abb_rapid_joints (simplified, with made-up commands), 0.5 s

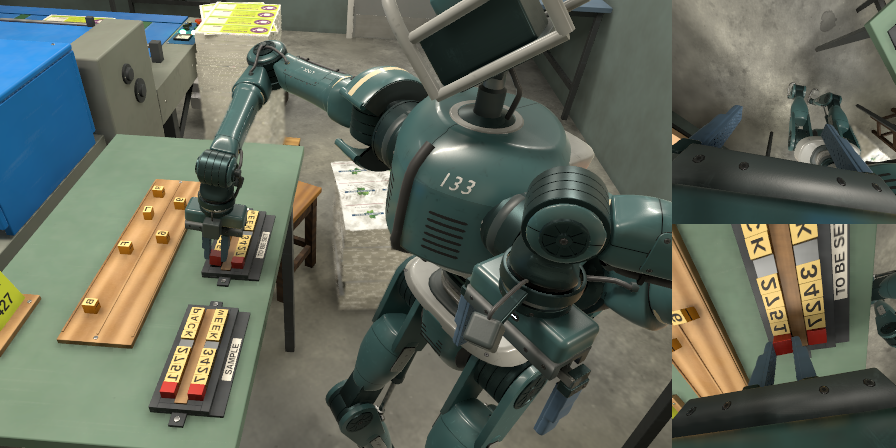R joints 93 80 -113 128 -109 74 -5, 343 -340 927, 10 -7 -99, -83 55 -12, 23. L joints 17 119 21 139 -43 91 -129, 223 273 1192, 0 0 -100, 0 -100 0, 110. Torso joints 449. Base. Camera 548 459 1639, -41 -67 -62, -87 50 4
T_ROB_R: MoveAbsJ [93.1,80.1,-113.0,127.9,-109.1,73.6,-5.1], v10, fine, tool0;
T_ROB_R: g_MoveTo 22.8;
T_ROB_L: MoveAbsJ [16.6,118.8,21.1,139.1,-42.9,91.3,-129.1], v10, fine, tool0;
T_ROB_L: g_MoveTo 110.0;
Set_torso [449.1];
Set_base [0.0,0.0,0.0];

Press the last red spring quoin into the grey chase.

T_ROB_R: MoveAbsJ [91.9,78.3,-112.7,122.3,-101.7,72.4,-10.7], v50, fine, tool0;
T_ROB_R: g_MoveTo 14.8;
T_ROB_L: MoveAbsJ [16.7,118.8,21.1,139.1,-42.9,91.3,-129.0], v10, fine, tool0;
Set_base [0.1,0.0,0.0];
